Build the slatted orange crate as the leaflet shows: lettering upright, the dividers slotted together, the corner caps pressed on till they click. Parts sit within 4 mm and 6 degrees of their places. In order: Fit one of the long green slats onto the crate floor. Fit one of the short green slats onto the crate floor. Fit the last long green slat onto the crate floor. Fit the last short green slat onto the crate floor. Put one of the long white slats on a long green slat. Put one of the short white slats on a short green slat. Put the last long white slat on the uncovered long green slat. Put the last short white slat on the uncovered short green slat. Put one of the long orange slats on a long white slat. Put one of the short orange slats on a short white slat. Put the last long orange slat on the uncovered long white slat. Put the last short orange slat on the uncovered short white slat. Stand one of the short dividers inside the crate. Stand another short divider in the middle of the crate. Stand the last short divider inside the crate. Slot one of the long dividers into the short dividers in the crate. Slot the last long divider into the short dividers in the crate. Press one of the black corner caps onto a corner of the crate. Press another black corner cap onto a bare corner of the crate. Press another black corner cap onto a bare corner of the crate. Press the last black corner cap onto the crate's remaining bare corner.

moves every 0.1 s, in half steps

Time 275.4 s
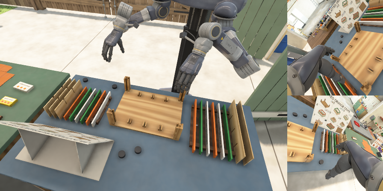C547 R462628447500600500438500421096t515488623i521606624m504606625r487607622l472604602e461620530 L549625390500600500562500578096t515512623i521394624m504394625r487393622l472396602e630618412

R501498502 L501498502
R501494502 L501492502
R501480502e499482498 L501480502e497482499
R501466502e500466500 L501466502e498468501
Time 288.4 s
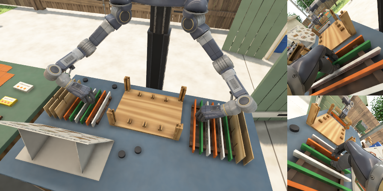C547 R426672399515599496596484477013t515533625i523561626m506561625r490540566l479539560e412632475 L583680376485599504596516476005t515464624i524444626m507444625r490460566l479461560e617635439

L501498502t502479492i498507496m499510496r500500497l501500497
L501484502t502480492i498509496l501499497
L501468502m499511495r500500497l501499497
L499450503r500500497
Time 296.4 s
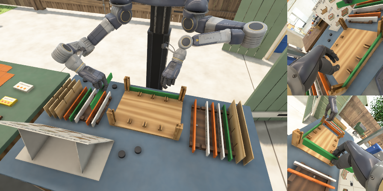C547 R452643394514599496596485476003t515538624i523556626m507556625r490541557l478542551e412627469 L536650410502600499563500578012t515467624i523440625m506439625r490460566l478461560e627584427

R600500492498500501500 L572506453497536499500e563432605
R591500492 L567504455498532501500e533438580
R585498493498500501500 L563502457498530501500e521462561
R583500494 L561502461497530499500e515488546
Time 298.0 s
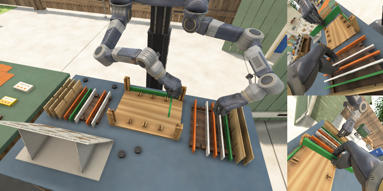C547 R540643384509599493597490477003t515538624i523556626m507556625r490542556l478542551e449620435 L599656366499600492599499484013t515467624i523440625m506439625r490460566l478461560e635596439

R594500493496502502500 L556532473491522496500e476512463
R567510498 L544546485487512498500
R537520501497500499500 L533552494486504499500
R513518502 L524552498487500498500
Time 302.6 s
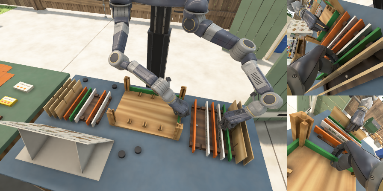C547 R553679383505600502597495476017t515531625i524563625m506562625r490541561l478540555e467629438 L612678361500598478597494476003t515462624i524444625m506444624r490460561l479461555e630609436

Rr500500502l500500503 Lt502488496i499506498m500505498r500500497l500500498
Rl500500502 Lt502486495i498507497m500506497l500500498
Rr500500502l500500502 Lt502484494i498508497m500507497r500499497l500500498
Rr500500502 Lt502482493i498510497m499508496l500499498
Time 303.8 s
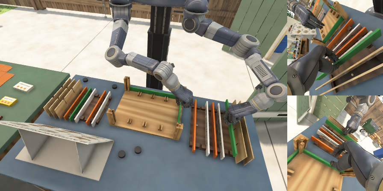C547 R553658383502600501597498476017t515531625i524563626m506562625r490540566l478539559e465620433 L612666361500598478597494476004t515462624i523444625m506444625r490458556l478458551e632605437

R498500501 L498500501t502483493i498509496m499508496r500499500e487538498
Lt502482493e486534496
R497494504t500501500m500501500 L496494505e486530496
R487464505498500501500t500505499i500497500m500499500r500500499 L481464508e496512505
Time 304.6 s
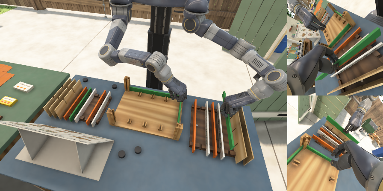C547 R540648385501600500597499476012t515534624i524561625m506562625r490541566l478539559e454618433 L602650364500598478597494476003t515462624i523444625m506444624r490457556l478458551e632610439

R392506514499500498500 L417438510501482502500
R395506515e426526539 L417462506501472502500
R395506515e431520541 L417482501499466503500
R395506515e437518543 L419496500500464504500
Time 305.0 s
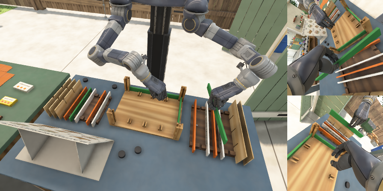C547 R517650388502600499597498476014t515533624i524562625m506561625r490541566l478539559e437624442 L584641365504598478600495495003t515462624i523444625m506444624r490457556l478458551e632610440

R393504516502500499500e441518547 L420498499500462504500
R392506514501500497500e447518549 L421498497499462503500t502488496i499507498m500506497
R392506514e451514549 L419498498499462503500t502487496
R394506513 L420498499499462503500t502485494i499509497m500508496
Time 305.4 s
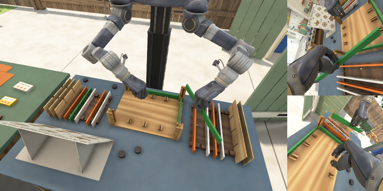C547 R493651391503600499597496476014t515533624i524562625m506561625r490541566l478539559e425628454 L566641364508598480597497524003t515462624i523444625m506444624r490457556l478458551e631611438

R394504513500500500500 L422498498499462503500t502482493e484488470
R395506515 L421498497499462503500t501488495i499507497m499506497e480484463
R395506515500500500500 L422498498499462503500m499506497e473488458
R394504513 L422498498500462504500t501488496e466488453
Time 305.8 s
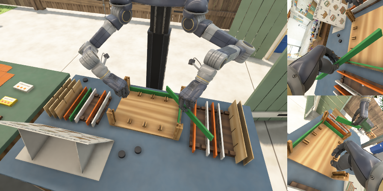C547 R470653394504600499597496476014t515533624i524562625m506561625r490541566l478539559e417630465 L549641363512598483586498550003t515463624i524445625m506444624r490457556l478458551e626608430

R394504513500500500500 L421498497500462504500t502488496i499506498e456488447
R395506515 L422498498499462503500e447486442
R395506515499500498500 L422498498499460503500e437488441
R395504515 L424498497499460503500e429492443
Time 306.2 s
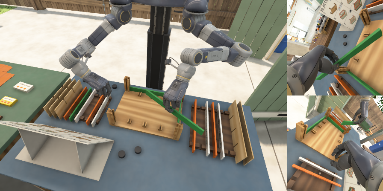C547 R446654397505600498597495476014t515533624i524562625m506561625r490541566l478539559e411630472 L532641363514598487568500573004t515463624i524445625m506444624r490457556l478458551e614605418

R395504515 L423498496499462503500e417502447
R397506514502500499500 L424498497499462503500
R398508513 L424500497499462503500
R416520513499498498500 L424500497499462503500
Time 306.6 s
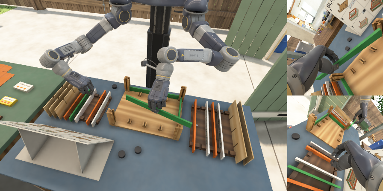C547 R423656400507600499597493476014t515533624i524562625m506561625r490541566l478539559e408626476 L515641362516598491545501589004t515463624i524444625m506444624r490457556l478458551e595605407

R436534511497500495500 L427500498499464503500
R453546509499500494500 L445510500499472503500
R466554509499500494500 L469520501501482502500
R479554507498500492500 L488518499500492500500
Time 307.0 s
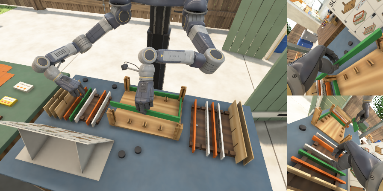C547 R411666402512599497596488476014t515533624i524562625m506561625r490541566l478539559e408626476 L502644362516599495525501597004t515463624i524444625m506444624r490457556l478458551e578605403

R483546507498500492500e502500492 L500506500
R489526506 Le502496499
R497508504
hold
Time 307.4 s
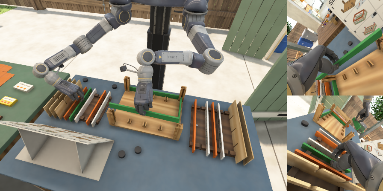C547 R409672403516599496596484476014t515533624i524562625m506561625r490541566l478539559e408626475 L502644361516598494524502597004t515463624i524444625m506444624r490457556l478458551e578605403

hold
hold
hold
hold
R506496499 L505500502
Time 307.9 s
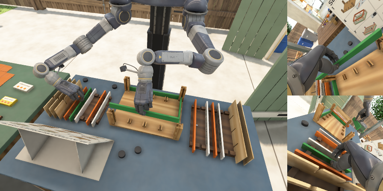C547 R409672403515599497596484476014t515533624i524562625m506561625r490541566l478539559e408626475 L502644361516598494524502597004t515463624i524444625m506444624r490457556l478458551e578605403

L507500501
hold
hold
hold
L501512502501500502500
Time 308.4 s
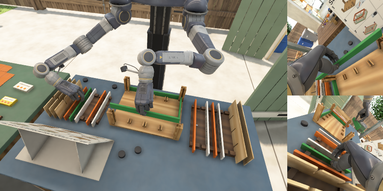C547 R409672402515599497596484476014t515533624i524562625m506561625r490541566l478539559e408626475 L503645361516598494524502597004t515463624i524444625m506444624r490457556l478458551e578605403

L501524502504498503500
L503524501504498503500
L503520501
L505516502
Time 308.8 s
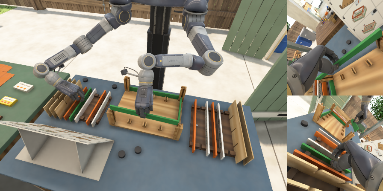C547 R409672402515599497596484476014t515533624i524562625m506561625r490541566l478539559e408626475 L502650361515599496523500597004t515463624i524444625m506444624r490457556l478458551e579608404

L505512502499500498500
L501514502497500495500
L499516503496500493500
L499508503
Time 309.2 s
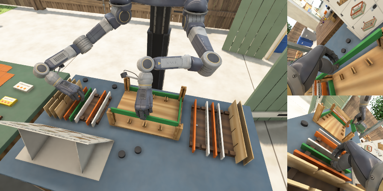C547 R409672403515599497596484476014t515533624i524562625m506561625r490541566l478539559e408626475 L503653361518598495523501597004t515463624i524445625m506444624r490457556l478458551e577609404

hold
L501498502
Le499494498
hold
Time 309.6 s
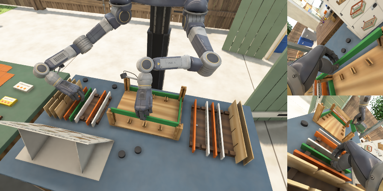C547 R409672402515599497596484476014t515533624i524562625m506561625r490541566l478539559e408626475 L503654361519598495523501597004t515463624i524445625m506444624r490457556l478458551e577609404

hold
hold
hold
R502510504 L502524504501500497500
R502520504 L500550504i498507497
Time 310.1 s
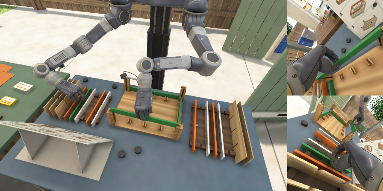C547 R409673403515599496596484476014t515533624i524562625m506561625r490541566l478539559e408627475 L503656361519598495523501597004t515463624i524445625m506444624r490457556l478458551e577609404

R504522503 L499560503499500498500t502487496
R504518503 L499560503499500498500t503485495i498508497m500507497e492522506
R502518504 L499560503t503483494i498509497m500508496e489520506
R501516502t500503500i500496500m500497500 L501558502499498498500t503485495i498508497m500507497
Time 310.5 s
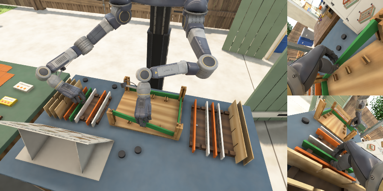C547 R409678403516599497596484476014t515533624i524562625m506561625r490541566l478539559e409628475 L503669361521598494523501597003t514463624i523445625m506445624r490457556l478458551e576615406

R503514501t500504500i500495500m500496500 L500552504t504483494
R503512501i500495500m500496500 L499538503499500498500t503486495i499507497m499505497
R501506502t500503500i500495500m500496500 L501518502t501495499i500503499m500502499
Rt500498501i500499500m500498501 Lt499501500i500499500m500499500
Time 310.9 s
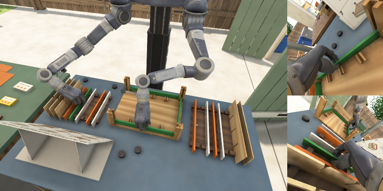C547 R410681403516599497596484476006t515537624i524557626m506558625r490541566l478539559e410628474 L502677361522597494522501597004t515463624i524445625m506444624r490457556l478458551e574618407

Rt500505498i499496498m500498498r500500499 Lt499502500i500498500m500498500
Rt501514495i498494497m500495497r500500497l501500498 Lt500503500i500497500m500497500
Rt502520492i498491496m499493495 Lt500504500i500496500m500496500
R501496502t502518493r500500497l501500497 L503492501499500503500i500497500m500497500
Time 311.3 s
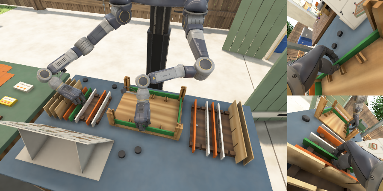C547 R409681403515599497596484476004t515538624i523556625m506557624r490541564l479539558e410628474 L502677361522597494522501597009t514466624i524442625m506442624r490457556l478458551e574619407

R504482503m499492496r500500497 L504464503502500508500i500497500m500497501r500502504l500502504
R504464503i499491497m500492497l501500498 L505430502504500516500i500498500r500501503l500501503e528476494
R504446503r500500497l500500498 L507408501504500520500i500498500m500498501r500502507l501502506e535470493
R505430502l500500498 L509400500507502521500t501499500i500500501m500500501r500500504l501500503e537474496
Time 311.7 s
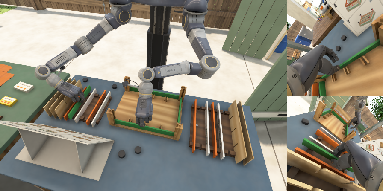C547 R409674403515599496596484476003t515538623i524556625m506557625r490540561l479540555e409627475 L502664361512599496522501597015t514468624i524438625m506438625r490459560l478460554e580615406

R521420498 L522410502506510520500r500500504l500500503e548478501
R539412493r500501497l500501498 L536428504504518516500i500501500m500501500r500500502l500500502e562484510
R555412489 L551460507505526509500r500500502e569496520
R566414488 L562488506502534504500r500500502e572508529
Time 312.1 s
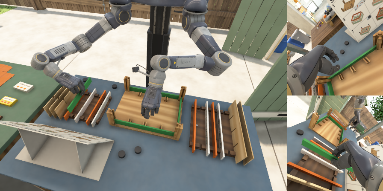C547 R415658402515599496596484476003t515538623i524556625m506557625r490541558l479540553e407624476 L507649362501600499532500595014t515467624i524439626m506438625r490459564l478460558e593611408

R577424491498500501500t503517493r500501498l500501498 L566504508501536502500r500500502l501500501e573512536
R587440497 L566506508500536500500r500501501e568510539
R599466506498500501500 L564506509500538500500r500501501l501500501e560508541
R604486513497500504500r499501499 L564506509500538500500
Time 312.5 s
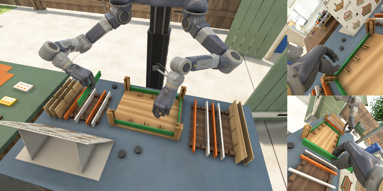C547 R435643400514599496596486476003t515538623i524556625m506557625r490542556l478541551e408626475 L523650363500600500559500581014t515467624i524439625m506439625r490459566l479460559e609613417

R608496515496500505500e516526500 L566506508500536500500
R609498517496500505500e514522497 L566506508502536499500
R604498517497500504500e518518491 L565506506502538499500
R593502514497500504500e520516487 L563506507500538500500
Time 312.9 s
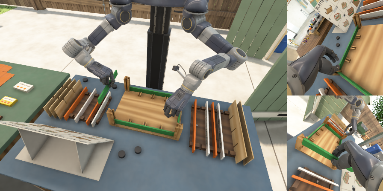C547 R459643403510599493597489477003t515538623i524556625m506557625r490543556l478541551e411631474 L537651364500600500579500561014t515467624i524439625m506439625r490460566l479461559e619615426

R566514510e516516492 L564506509500538500500
R536522508498500501500 L564504509499538498500
R514516504 L561504508499538498500
L561504508500538500500
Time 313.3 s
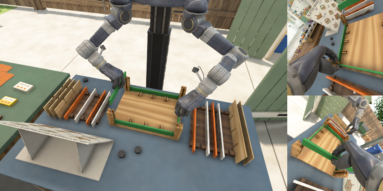C547 R469646404508599492597490477003t515538623i524556625m506557625r490543556l478541551e414634473 L551653366500600500593500536014t515467624i524439625m506439625r490460566l479461559e623617431

R499500503 L564506509500536500500
L564506509501536497500
L564504509501538497500e504488498
L561504508500538500500e503482494
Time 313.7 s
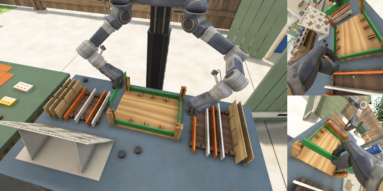C547 R469646404508599492597490477003t515538623i524556625m506557625r490543556l478541551e414634473 L565654367501600500600499509014t515467624i524439625m506439625r490460566l479461559e625617433

L563506507500538500500
L563510507499536498500
L557522506499530498500
L554534503501524497500
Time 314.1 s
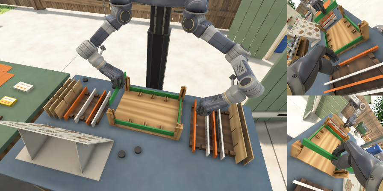C547 R469646404508599492597490477003t515538623i524556625m506557625r490543556l478541551e414634473 L579657368500600499599500483014t515467624i524439625m506439625r490460566l479461559e625615432

L544546502501514497500
L533552498499506498500e494508497
L525552496499502498500e494508497
L519546497
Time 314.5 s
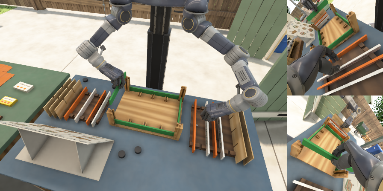C547 R469646404508599492597490477003t515538623i524556625m506557625r490543556l478541551e414634473 L587668367501600500597499476014t515467624i524439625m506439625r490460566l479461559e624616432

L512526501
hold
L499498503
hold
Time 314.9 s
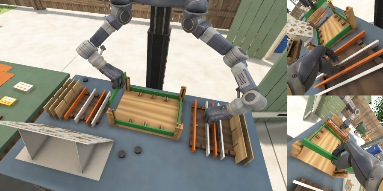C547 R469646404508599492597490477003t515538623i524556625m506557625r490543556l478541551e414634473 L589672367502600500597498476014t515467624i524439625m506439625r490460566l479461559e623618432

hold
Rt503517494i497490496m499492496
R498500501 L498498501
R496500502 L496498502
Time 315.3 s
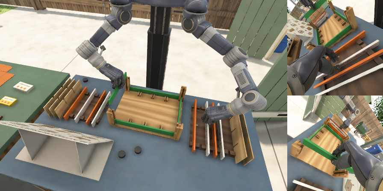C547 R469646403508599492597490477003t515538624i523556625m506556625r490543556l478541551e414634473 L588672367502600500597498476014t515467624i524439625m506439625r490460566l479461559e623618432

R497500504
hold
hold
hold
R501504502502498504500
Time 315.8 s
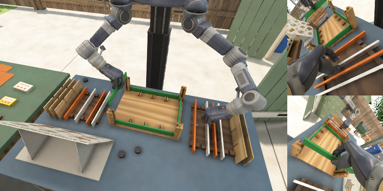C547 R468646404508599492597490477003t515538624i523556625m506556625r490543556l478541551e414634474 L588672367502600500597498476014t515467624i524439625m506439625r490460566l479461559e623618432

R500508500504496507500
R500516500504498507500
R501522502
R500522504
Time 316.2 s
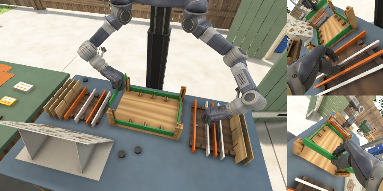C547 R469650403504600495597495478003t515538624i523556625m506556625r490543556l478541551e415634472 L588672367502600500597498476014t515467624i524439625m506439625r490460566l479461559e623618432

R499520503
R499516503502500499500
R500512504504500500500
R499514503506500499500
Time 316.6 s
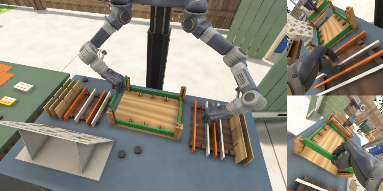C547 R469654404504600496597495478003t515538624i523556625m506556625r490543556l478541551e415635473 L588672367502600500597498476014t515467624i524439625m506439625r490460566l479461559e623618432

R499514498508500498500
R499508498
R498500501502500499500
R499498503
